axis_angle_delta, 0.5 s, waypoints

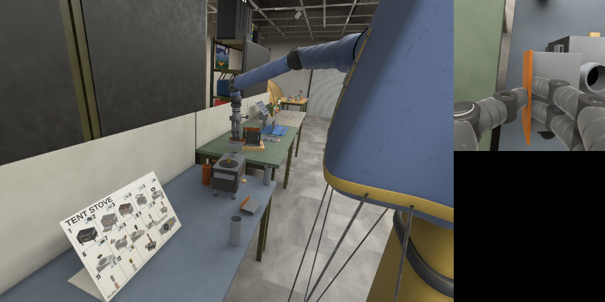R 740 -721 288, -15 11 -98, -12 98 13, 0, tips 0 -11 175, 15 9 178, -15 9 178. Base. Camera 182 664 721, 39 -86 -34, -90 -43 5

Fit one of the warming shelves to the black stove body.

position: -1.4 0.5 -5.7; rotation: 0.78 0.30 0.55 1.5; gripper: 0.0; thumb: 0.0 2.3 -1.2; index: 0.0 -2.0 -1.0; middle: 0.0 -1.9 -0.9
base: 0.0 0.0 -0.1
